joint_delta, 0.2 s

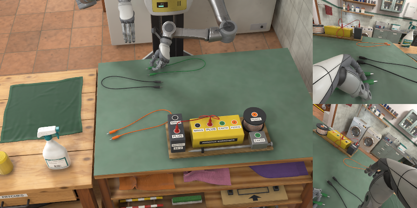R joints 94 64 -46 81 -103 97 -145, 661 -237 297, 0 0 -100, 100 0 0, 104, tips 9 -10 133, 25 112 135, 7 113 135, -11 113 131. L joints 70 26 -72 113 21 -80 133, 626 -146 15, 20 -64 -74, -95 -30 0, 0, tips 18 -40 122, 19 -62 123, 7 -49 68, -11 -47 60. Torso joints 561. Base. Camera 2189 -179 1459, -67 2 -74, 8 100 -4

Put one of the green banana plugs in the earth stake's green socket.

L507500507503509493497500t502484493i503515492m500501501r500500500 B500500500
